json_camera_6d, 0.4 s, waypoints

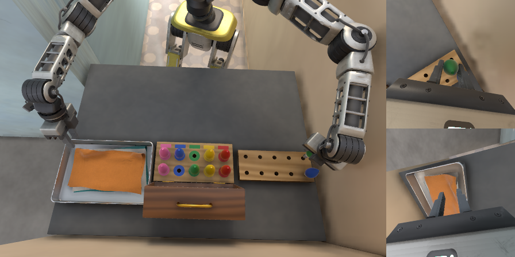R -405 39 698, -4 65 76, 1 -76 65, 28. L 402 81 694, 20 15 97, 70 67 -25, 33. Base. Camera 1561, 2 -37 -93
{"right": {"position": [-0.405, 0.039, 0.698], "rotation": [-0.999, -0.034, -0.018, 0.014, -0.759, 0.651], "gripper": 0.028}, "left": {"position": [0.402, 0.081, 0.694], "rotation": [0.683, -0.730, -0.023, 0.704, 0.666, -0.247], "gripper": 0.033}, "base": [0.000, 0.000, 0.000]}

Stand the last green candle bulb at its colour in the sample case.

{"right": {"position": [-0.405, 0.039, 0.698], "rotation": [-0.999, -0.034, -0.018, 0.014, -0.758, 0.652], "gripper": 0.028}, "left": {"position": [0.264, 0.053, 0.638], "rotation": [0.911, -0.379, -0.162, 0.307, 0.886, -0.347], "gripper": 0.032}, "base": [0.000, 0.000, 0.000]}
